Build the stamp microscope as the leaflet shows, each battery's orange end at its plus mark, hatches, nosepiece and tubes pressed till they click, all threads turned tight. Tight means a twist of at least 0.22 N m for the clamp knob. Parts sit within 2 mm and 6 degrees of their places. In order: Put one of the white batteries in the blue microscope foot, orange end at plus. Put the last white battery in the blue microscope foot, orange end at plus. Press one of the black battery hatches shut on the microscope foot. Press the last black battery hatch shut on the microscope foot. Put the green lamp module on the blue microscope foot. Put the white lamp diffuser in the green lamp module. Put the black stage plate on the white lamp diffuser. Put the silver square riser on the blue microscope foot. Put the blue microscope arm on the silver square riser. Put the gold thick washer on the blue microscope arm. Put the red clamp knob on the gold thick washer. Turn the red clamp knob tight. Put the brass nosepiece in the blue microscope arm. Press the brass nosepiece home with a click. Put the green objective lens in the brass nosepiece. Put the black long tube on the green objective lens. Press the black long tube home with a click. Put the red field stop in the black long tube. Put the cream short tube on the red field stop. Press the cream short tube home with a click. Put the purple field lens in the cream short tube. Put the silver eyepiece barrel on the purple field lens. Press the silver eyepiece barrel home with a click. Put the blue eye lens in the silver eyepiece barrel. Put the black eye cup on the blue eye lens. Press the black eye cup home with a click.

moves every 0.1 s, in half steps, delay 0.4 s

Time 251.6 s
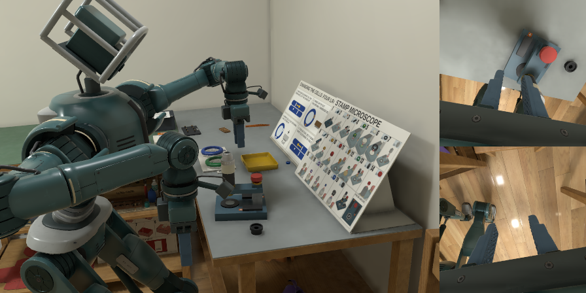C519 R476618431500600500513500401047e414567390 L510608556503600501519500402028e489564627

L551540586501500495500
L552540585501500495500
L552538585501500495500
L552540585501498495500
L551540586501498495500
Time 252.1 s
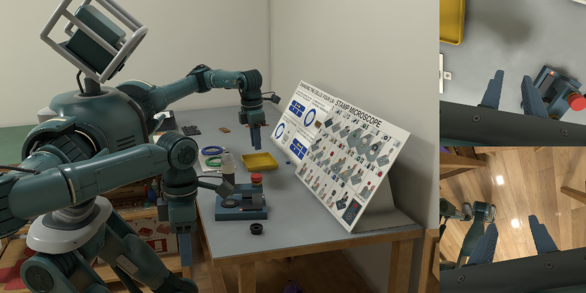C519 R476618431500600500513500401047e414566390 L524618579507600502519500402028e478571639

L551540586501500495500
L552540585502500492500e495504503
L551540583
L549536580501500495500
L544534571501500495500
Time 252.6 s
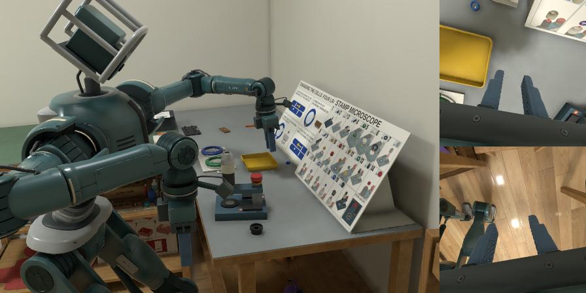C519 R476618431500600500513500401047e414566390 L539629602511599502519500402028e471576644

L531526549
L519518528
L512510512
L505504504
L503500501499500498500
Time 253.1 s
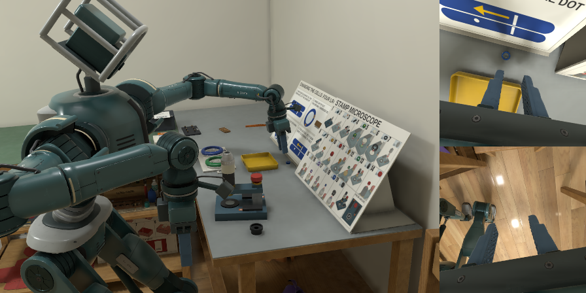C519 R476618431500600500513500401047e414566390 L552640624516599504519501402028e472578644

hold
hold
hold
L501502497500500504500
L501502497499500510500
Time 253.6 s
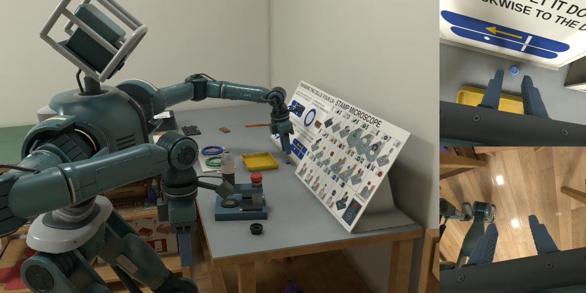C519 R476618431500600500513500401047e414566390 L555643628517599504519500402028e473579644

L502502496497500518500
L502500496496500521500
L501500495496500516500
L501500497497500511500
hold
L500500500499500503500
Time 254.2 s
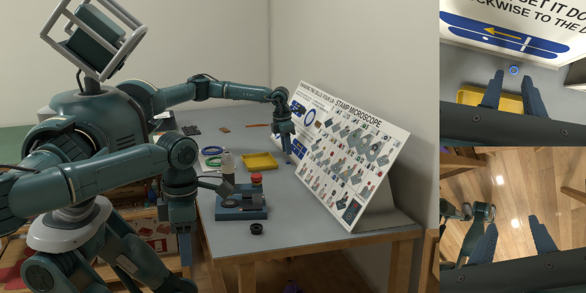C519 R476618431500600500513500401047e414566390 L555643628510599503519501402028e477579641

hold
hold
L502520499
L503540501
L501546502
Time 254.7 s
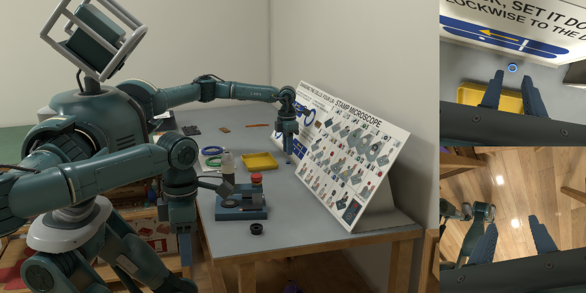C519 R476618431500600500513500401047e414566390 L555643627500600500519500402028e481579637

L501536502
L500522500
L502510499
L500504500
hold
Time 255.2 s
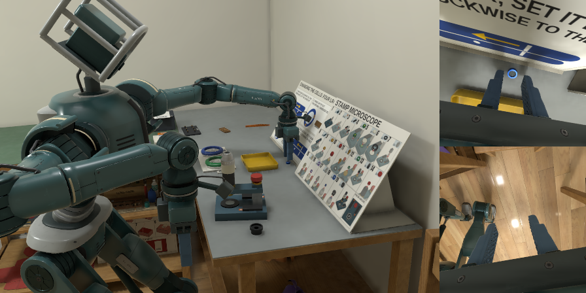C519 R476618431500600500513500401047e414566390 L556649627500600500519500402028e482582637

hold
L500500500500500500483
hold
hold
hold
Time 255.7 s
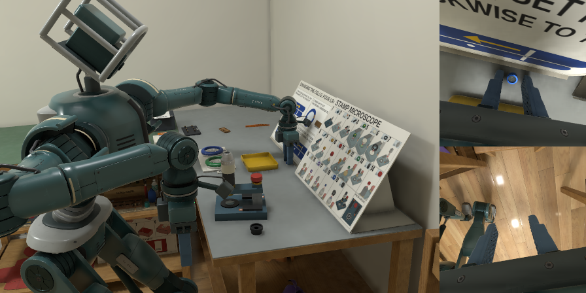C519 R476618431500600500513500401047e414566390 L556652627500600500519500402028e482583636

hold
hold
L500480500
L498458497
L486436480
Re501500502 L474428460e480468517
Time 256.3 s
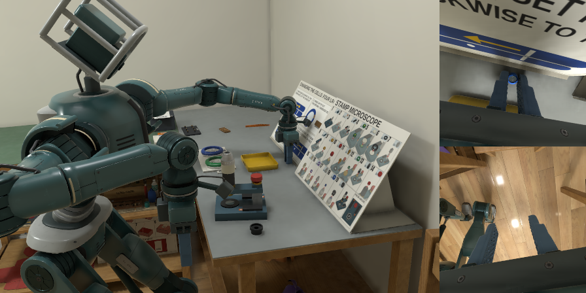C519 R476618431500600500513500401047e414566390 L556652627500600500519500402015e482583636

L461436437
L451452420501500502500
L446458413
L445458411
L446460413
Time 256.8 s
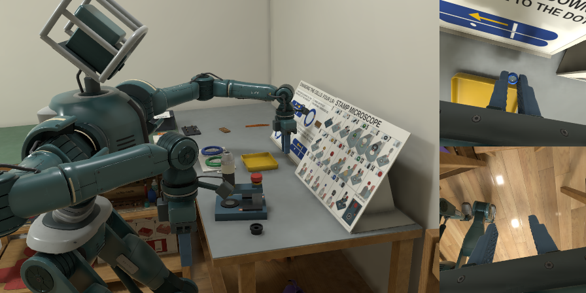C519 R476618431500600500513500401047e414566390 L552639621501600500519500402015e479578639

L446460413
L446460413
L445460411
L445458411e523476480
L448458412
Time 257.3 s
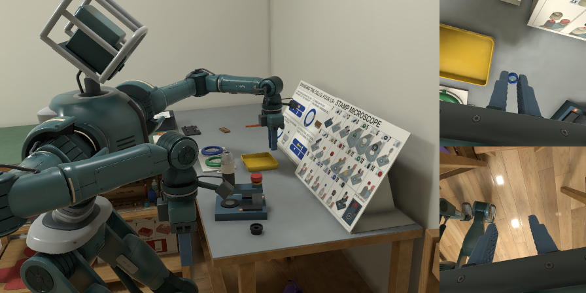C519 R476618431500600500513500401047e414566390 L538627599501600501519501402015e476575642

L446460413
L446460413
L446460413
L446460413501500502500e540464449
L446460413e537458445
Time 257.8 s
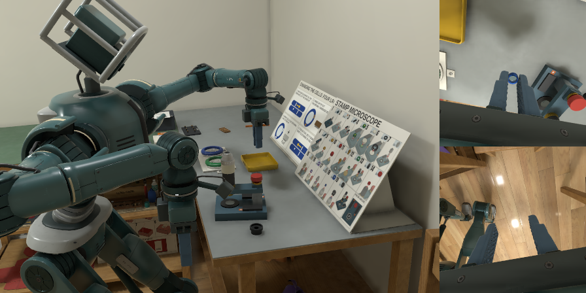C519 R476618431500600500513500401047e414566390 L523616575501600501519501402015e480570638

L448460415
L451462417
L455468424
L471488450
L486508476
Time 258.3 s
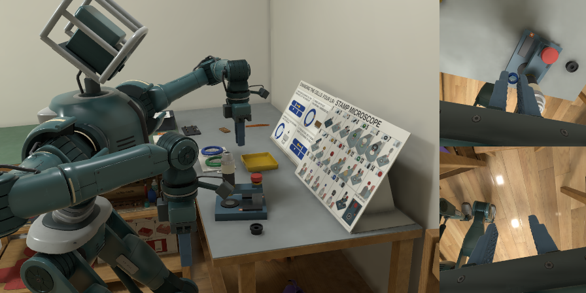C519 R476618431500600500513500401047e414566390 L508605552500600502519501402015e490562625

L496516493
L498510497
hold
hold
hold
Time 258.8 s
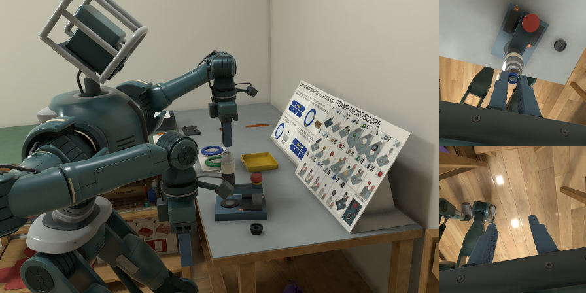C519 R476618431500600500513500401047e414566390 L500601538500600501519501402015e496556613

L501510502
L501518502
L500518500
L500516500
hold
hold
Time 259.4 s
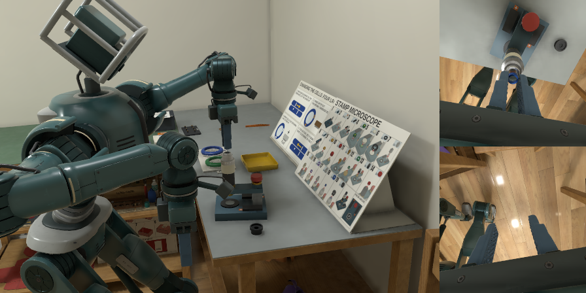C519 R476618431500600500513500401047e414566390 L499603538500600501519501402015e497556612

L500500500
hold
L500500500500500500510
L500500500500500500506
hold
hold
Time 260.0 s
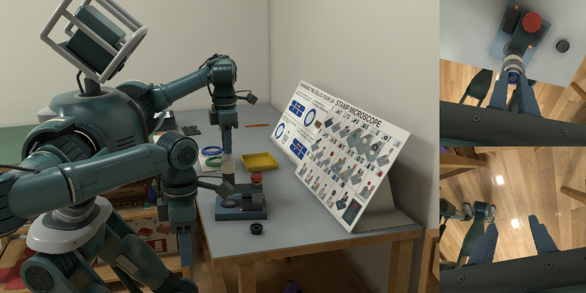C519 R476618431500600500513500401047e414566390 L500606538500600501519501402015e497558613

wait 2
L501480497500500500527
L506466490e498478489
L522476462e511478463
L537498432
L547514414
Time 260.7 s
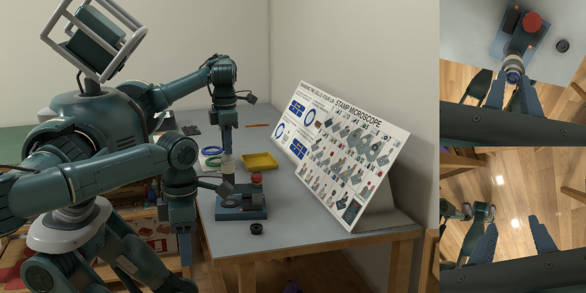C519 R476618431500600500513500401047e414566390 L500606538500600501519501402021e497558613

L549524411498500501500
L546538417
L541554425
L533572441
L523582461
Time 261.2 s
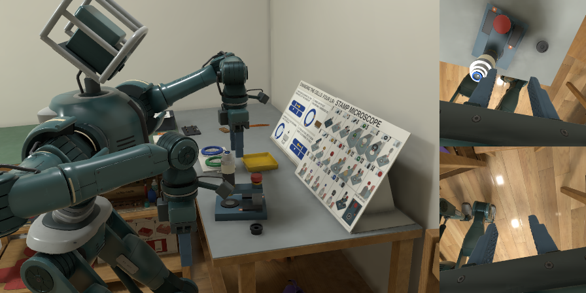C519 R476618431500600500513500401047e414566390 L508603523500600501519501402048e501555600

L515588477
L509590488e508538486
L503588494
L501580497
L500562500
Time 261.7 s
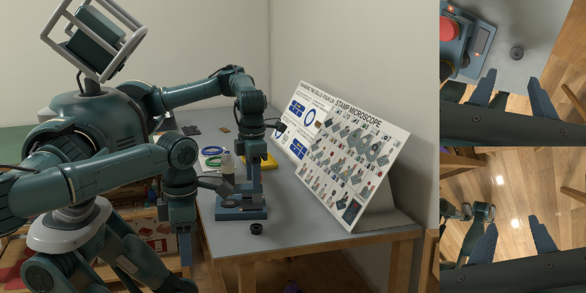C519 R476618431500600500513500401047e414566390 L516620507499600501519501402048e506563582

L501540502
L500520500
L500510500
hold
hold
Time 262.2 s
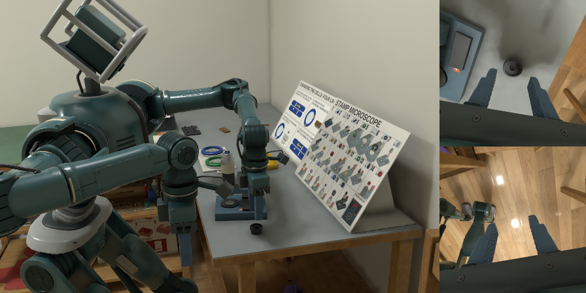C519 R476618431500600500513500401047e414566390 L517641506500600501519501402048e508573580

hold
L500518500
L500534500
L498538501
L500528500
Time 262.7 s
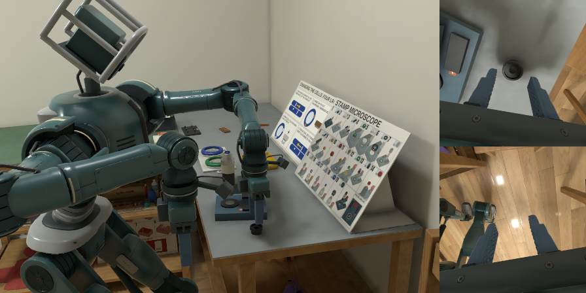C519 R476618431500600500513500401047e414566390 L517643506500600500519500402048e508574580

L499518498
L500510500
hold
hold
hold
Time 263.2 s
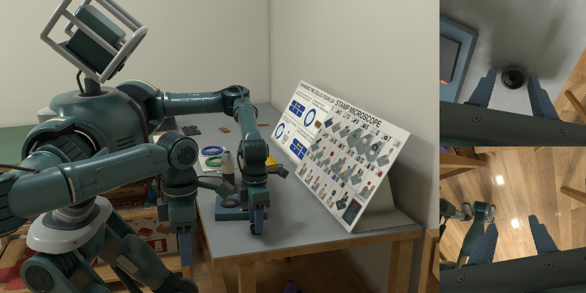C519 R476618431500600500513500401047e414566390 L516650506500600500519501402048e508578579

L500500500500498500478
hold
L502500499500500500500
hold
hold
hold
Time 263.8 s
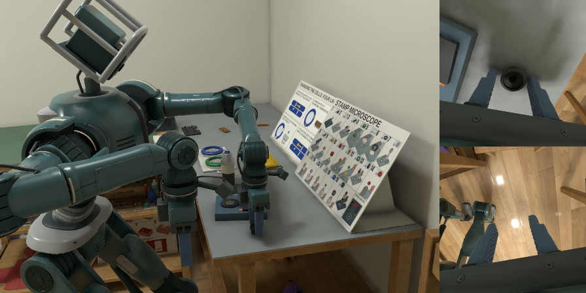C519 R476618431500600500513500401047e414566390 L516651506500600500520500402042e508579579

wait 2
L498480501
L498454501
L500424500
L500406500
L498394501
L498392504
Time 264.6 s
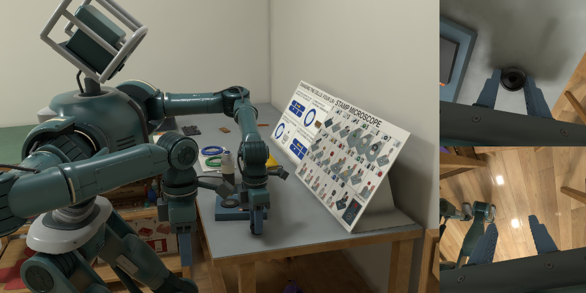C519 R476618431500600500513500401047e414566390 L516650506500600500520501402035e508578579

L494392513e488440512
L485396525
L473408544
L465424562
L456446579
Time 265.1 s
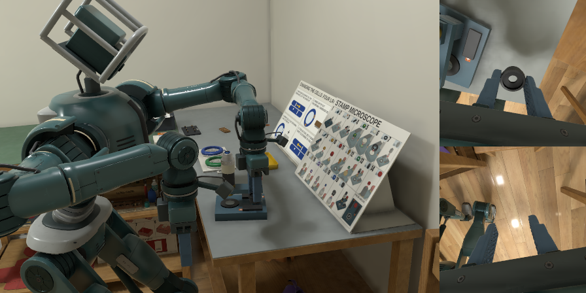C519 R476618431500600500513500401047e414566390 L516624507500600500520500402035e507566581

L451462589
L451474589
L454484583503500501500
L470502555e477500551
L486516527
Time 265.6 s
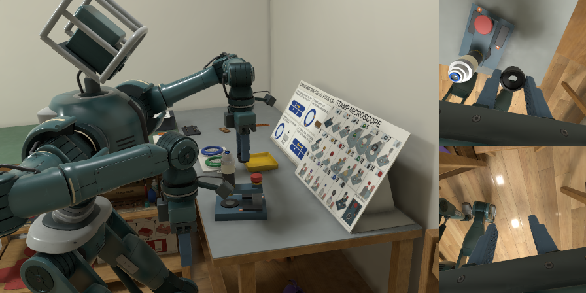C519 R476618431500600500513500401047e414566390 L509601520500600500520500402035e502555595

L496516509
L498510504
L498506501
hold
hold
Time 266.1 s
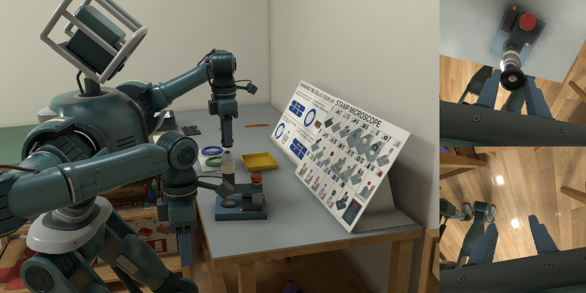C519 R476618431500600500513500401047e414566390 L500599537500600501520501402035e496554612

hold
L500510500
L501518502
L501520502
L500516500
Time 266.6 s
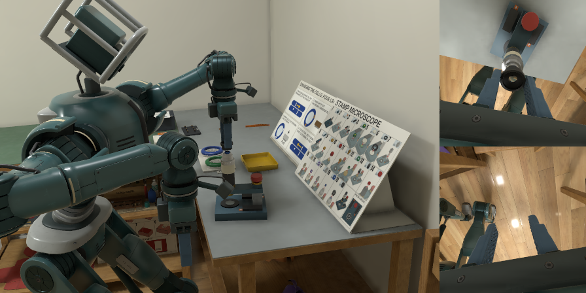C519 R476618431500600500513500401047e414566390 L499600538500600501520501402035e496555612

L500510500
hold
hold
hold
L500500500500500500510
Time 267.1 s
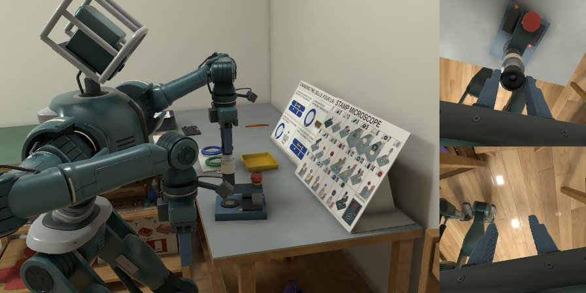C519 R476618431500600500513500401047e414566390 L499604538500600501520501402035e497557612

L500500500500500500506
hold
hold
hold
hold
L500486500
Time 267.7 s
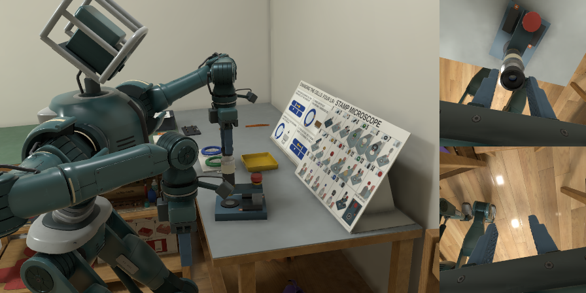C519 R476618431500600500513500401047e414566390 L499605538500600501520501402041e497557613

L500476500
L500480500
hold
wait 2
L500500500500500500481
hold
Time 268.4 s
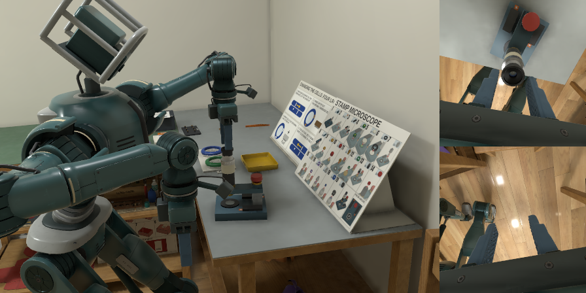C519 R476618431500600500513500401047e414566390 L499601538500600501520501402041e496556612

hold
hold
hold
hold
L500506500
L499516498
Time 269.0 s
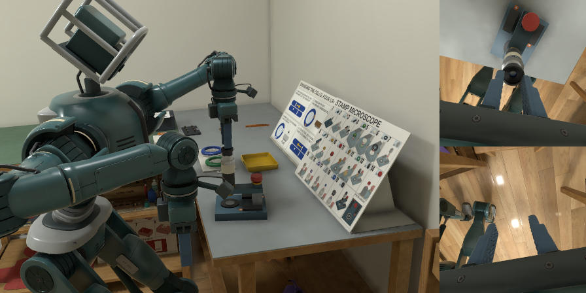C519 R476618431500600500513500401047e414566390 L499601538500600501520501402022e496556612

L501524497
L502526499
L500530500
hold
hold
hold
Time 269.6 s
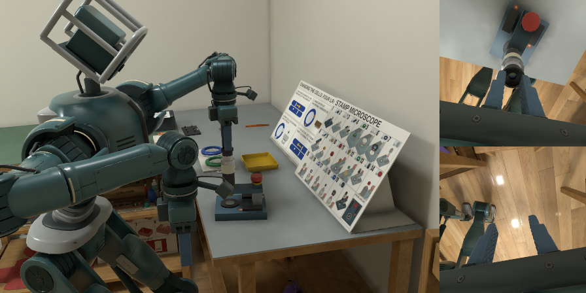C519 R476618431500600500513500401047e414566390 L499603538500600501520501402022e497557612

hold
L502508499501500502540
L500488504501502502540
L499466526498502501540e481484523
L496450553497500499540
L497464581499500498534
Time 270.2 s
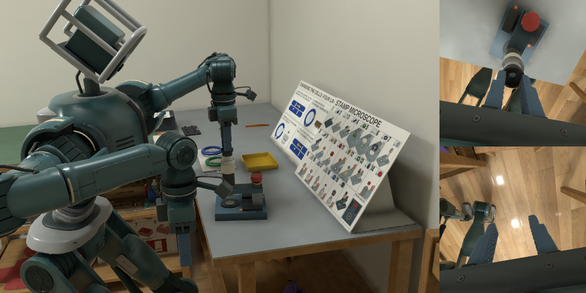C519 R476618431500600500513500401047e414566390 L499603538500600501520501402022e497557612

L499486600
L497496609
L495498610
L495496605e425528570
L496496595
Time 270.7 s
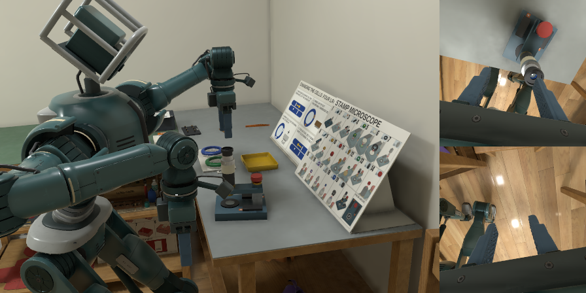C519 R476618431500600500513500401047e414566390 L499595551500600500519500402069e491556622

L498498571
L500500544
L502500522
L500500512
hold
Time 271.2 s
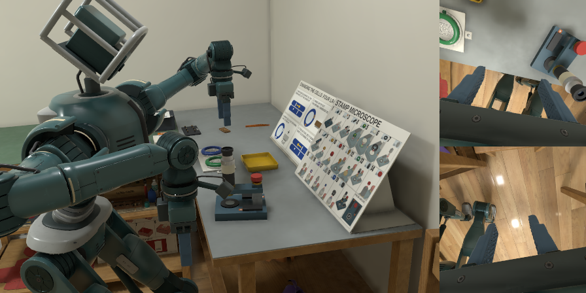C519 R476618431500600500513500401047e414566390 L498594578500600500519499402080e472564642

hold
hold
hold
hold
hold
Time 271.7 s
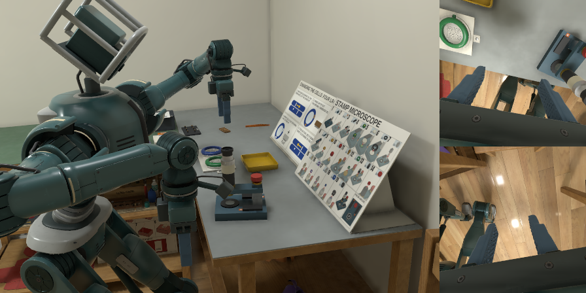C519 R476618431500600500513500401047e414566390 L499594583500600500519500402080e468567646

hold
hold
hold
hold
hold
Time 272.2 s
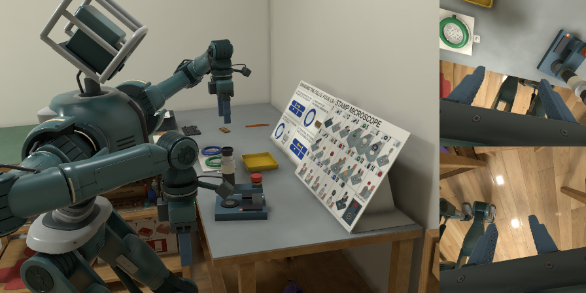C519 R476618431500600500513500401047e414566390 L499594583500600500519500402080e468567646

hold
hold
hold
hold
hold
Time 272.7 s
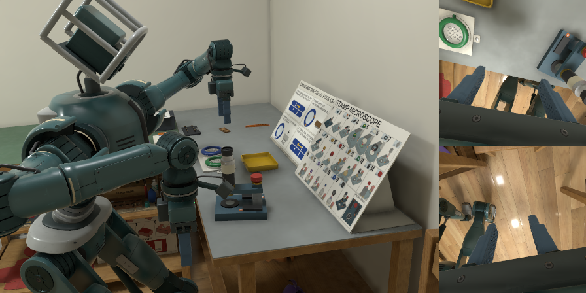C519 R476618431500600500513500401047e414566390 L499594583500600500519500402080e468567646

done
